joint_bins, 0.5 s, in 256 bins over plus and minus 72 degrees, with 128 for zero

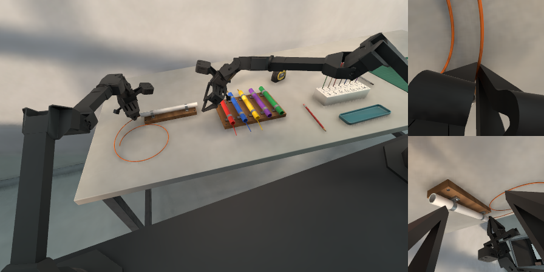R joints 41 54 44 21 48 -34, 544 29 92, 26 59 -77, -91 40 0, 66. L joints 16 56 44 -3 69 -59, 657 311 31, 20 0 -98, 95 25 20, 1. Camera -59 187 524, 70 -16 -70, -31 -95 -9

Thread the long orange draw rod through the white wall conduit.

128 128 128 128 128 128 255 129 129 125 129 129 126 0
